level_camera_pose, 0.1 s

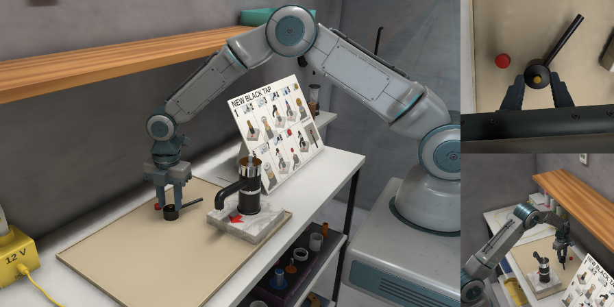R -155 527 811, 0 100 1, 95 0 -32, 36. Base. Camera 1378, 0 43 90, 100 0 0
R461632453500600501595500468036 B500500500

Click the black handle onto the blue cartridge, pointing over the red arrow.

hold
